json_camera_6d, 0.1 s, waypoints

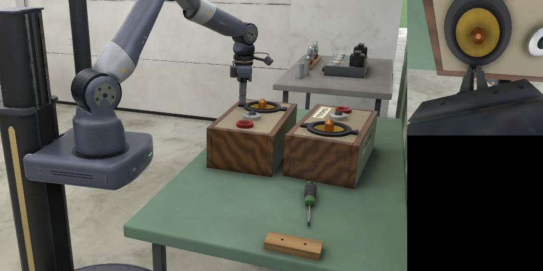R 135 -127 1609, 0 94 34, 1 34 -94, 10. Base. Camera 575, 0 -94 -33
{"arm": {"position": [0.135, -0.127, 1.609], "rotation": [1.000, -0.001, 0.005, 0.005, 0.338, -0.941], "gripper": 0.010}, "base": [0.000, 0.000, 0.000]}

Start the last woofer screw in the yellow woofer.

{"arm": {"position": [0.134, -0.124, 1.610], "rotation": [1.000, 0.008, -0.019, -0.021, 0.337, -0.941], "gripper": 0.000}, "base": [0.000, 0.000, 0.000]}
